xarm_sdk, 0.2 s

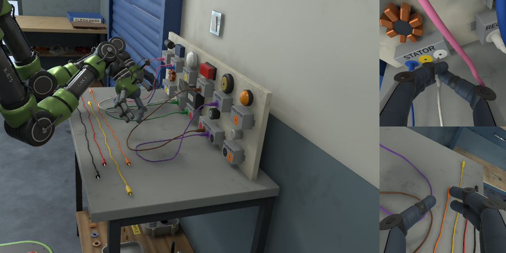R 494 -89 112, 1 -82 -58, -87 -29 40, 20, tips 0 -19 145, 12 18 147, -12 18 146. L 692 350 66, 82 9 -57, -19 -90 -40, 0, tips 0 2 141, 12 -1 144, -12 -16 147. Base. Camera 229 -1190 580, 35 85 -39, 93 -34 9
right.set_servo_cartesian([494.5, -89.4, 111.8, 145.4, -45.6, -45.2])
right.set_gripper_position(133)
right.move_thumb(0.0, -18.8, 145.2)
right.move_index(11.5, 17.9, 146.7)
right.move_middle(-11.5, 18.2, 146.3)
left.set_servo_cartesian([691.7, 349.7, 65.5, -144.9, -45.8, -38.4])
left.set_gripper_position(0)
left.move_thumb(0.0, 1.9, 141.1)
left.move_index(11.5, -0.9, 144.2)
left.move_middle(-11.5, -15.5, 147.3)
base.move(0.0, 0.0, 0.0)

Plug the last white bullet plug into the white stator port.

right.set_servo_cartesian([474.4, -140.2, 67.1, 144.9, -45.9, -48.4])
right.move_thumb(0.0, -19.2, 145.2)
right.move_index(11.5, 17.5, 146.8)
right.move_middle(-11.5, 18.0, 146.4)
left.set_servo_cartesian([703.0, 350.7, 53.2, -144.9, -45.8, -38.3])
left.move_thumb(0.0, -6.0, 137.1)
left.move_index(11.5, 5.3, 140.6)
left.move_middle(-11.5, 1.6, 140.2)
base.move(-0.1, 0.0, 0.0)
